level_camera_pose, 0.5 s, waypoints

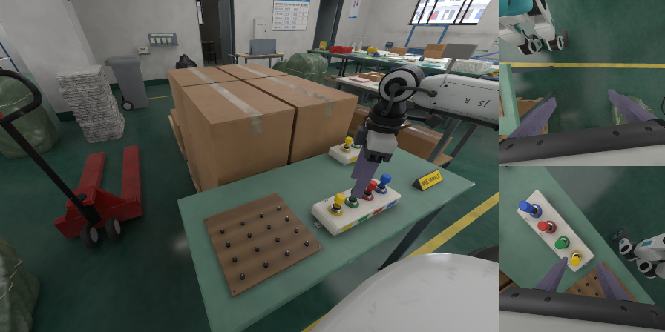R 295 352 399, 0 100 1, -39 1 -92, 70. L -479 248 0, 0 100 0, -82 0 -58, 128. Base. Camera 528, 0 59 81, 100 0 0
R574588350500600501461501408070 L380562250500600500418500442128 B500500500

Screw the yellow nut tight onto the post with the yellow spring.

R576581345500600500461500408070
